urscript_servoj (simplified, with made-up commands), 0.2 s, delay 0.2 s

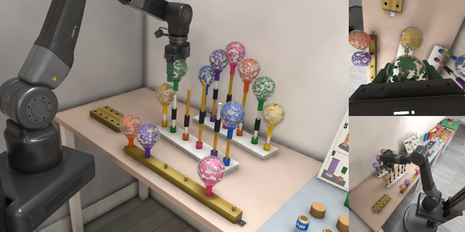R joints 16 39 72 0 69 79, 570 -211 264, -1 0 -100, 100 -9 -1, 80. Torso joints 458. Base. Camera -518 -669 661, 83 35 -43, 41 -91 4
servoj([0.2751, 0.6771, 1.2626, 0.0021, 1.2070, 1.3867])
rq_move(68)
set_torso([0.458])
set_base([0.000, 0.000, 0.0000])

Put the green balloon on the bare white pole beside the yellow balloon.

servoj([0.2756, 0.6991, 1.2881, 0.0022, 1.1574, 1.3859])
rq_move(76)
